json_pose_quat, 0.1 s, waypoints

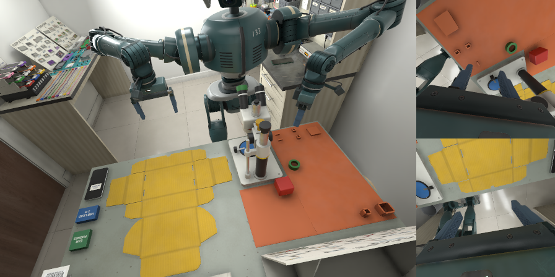R 320 -358 247, 0 0 -100, 0 -100 0, 110. L 392 145 137, 11 -19 -98, 75 -63 21, 58. Base. Camera 897 -208 667, -69 0 -73, 15 98 -14
{"right": {"position": [0.320, -0.358, 0.247], "rotation": [0.000, 1.000, 0.000, 0.001], "gripper": 0.110}, "left": {"position": [0.392, 0.145, 0.137], "rotation": [0.110, 0.902, 0.417, 0.009], "gripper": 0.058}, "base": [0.000, 0.000, 0.000]}

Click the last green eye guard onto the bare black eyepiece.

{"right": {"position": [0.320, -0.358, 0.246], "rotation": [0.000, 1.000, 0.000, 0.000]}, "left": {"position": [0.468, 0.113, 0.077], "rotation": [0.092, 0.823, 0.555, -0.074]}}
